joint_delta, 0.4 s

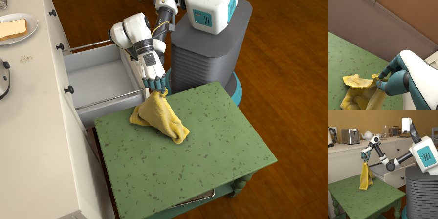R joints 79 -9 101 -150 113 163, 616 35 770, 3 21 -98, 70 70 17, 0, tips 15 35 125, 16 53 126, 7 44 68, -10 41 61, -21 40 55. Torso joints 20. Camera 1096 311 1383, -53 -29 -80, -48 88 0

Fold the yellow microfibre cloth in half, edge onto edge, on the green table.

R501500494499496498501t501508498i501491497m500500500r500500500l500500500
